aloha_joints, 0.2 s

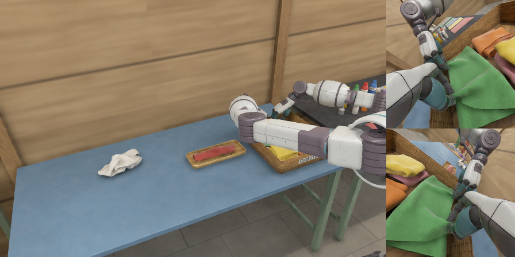R joints 88 24 -69 58 96 -60 -62, 887 -67 854, 10 1 -99, 15 99 3, 0, tips 20 53 151, 28 72 154, 6 58 151. L joints 99 26 -93 56 120 -52 -71, 890 83 852, 11 -2 -99, -11 99 -3, 0, tips 22 -48 153, 27 -69 154, 5 -62 153. Torso joints 484. Base. Camera -438 1009 1898, 78 -30 -55, -38 -92 -4
[1.722, 0.460, -1.619, 0.979, 2.088, -0.902, -1.240, 0.00, 0.022, -0.048, 0.153, 0.027, -0.069, 0.154, 0.005, -0.062, 0.153, 1.529, 0.427, -1.198, 1.014, 1.672, -1.052, -1.086, 0.00, 0.020, 0.053, 0.151, 0.028, 0.072, 0.154, 0.006, 0.058, 0.151, 0.484, 0.000, 0.000, 0.000]

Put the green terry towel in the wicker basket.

[1.720, 0.462, -1.618, 0.980, 2.087, -0.902, -1.241, 0.00, 0.025, -0.077, 0.141, 0.029, -0.052, 0.147, 0.006, -0.056, 0.150, 1.528, 0.429, -1.197, 1.014, 1.672, -1.052, -1.088, 0.00, 0.024, 0.075, 0.141, 0.029, 0.054, 0.147, 0.007, 0.056, 0.149, 0.484, 0.000, 0.000, 0.000]
